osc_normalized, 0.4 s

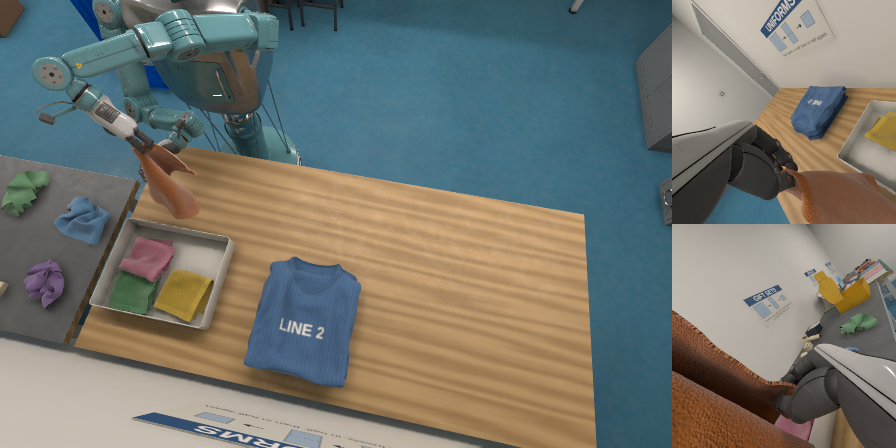R 546 -12 1006, 96 25 -10, 25 -97 0, 0, tips 13 45 122, 20 53 124, 4 54 124. L 547 60 1202, -3 6 -100, -27 -96 -5, 0, tips 11 -42 123, 23 -53 125, 3 -57 125. Base. Camera 956 658 1982, -36 -8 -93, -20 98 -1

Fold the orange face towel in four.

[0.000, 0.000, 0.000, 0.000, 0.000, 0.000, 1.00, 0.000, 0.000, 0.000, 0.000, 0.000, 0.000, 0.000, 0.000, 0.000, 0.000, 0.000, 0.000, 0.000, 0.000, 0.000, 1.00, 0.000, 0.000, 0.000, 0.000, 0.000, 0.000, 0.000, 0.000, 0.000, 0.000, 0.000, 0.000]
